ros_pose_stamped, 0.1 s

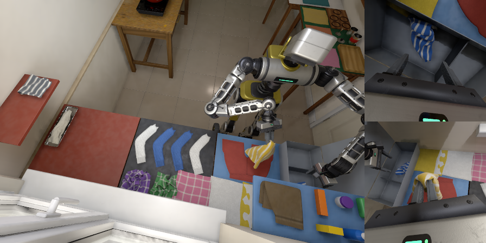R 434 -56 1106, 68 28 -68, 38 -93 -1, 10. L 565 247 950, 21 -2 -98, -97 -16 -21, 83. Base. Camera 807 -481 1980, -43 -5 -90, -14 99 2
right_pose: {position: {x: 0.4341, y: -0.0559, z: 1.1062}, orientation: {x: -0.899, y: -0.173, z: -0.393, w: 0.082}}
right_gripper: {position: 0.0097}
left_pose: {position: {x: 0.5651, y: 0.2469, z: 0.9501}, orientation: {x: -0.756, y: 0.646, z: -0.088, w: 0.061}}
left_gripper: {position: 0.0826}
base: {forward: 0.0000, left: 0.0000, turn_left: 0.000}

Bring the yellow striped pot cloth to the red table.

right_pose: {position: {x: 0.4343, y: -0.0557, z: 1.1064}, orientation: {x: -0.899, y: -0.173, z: -0.393, w: 0.082}}
right_gripper: {position: 0.0047}
left_pose: {position: {x: 0.5650, y: 0.2356, z: 0.9216}, orientation: {x: -0.733, y: 0.676, z: -0.070, w: 0.022}}
left_gripper: {position: 0.0908}
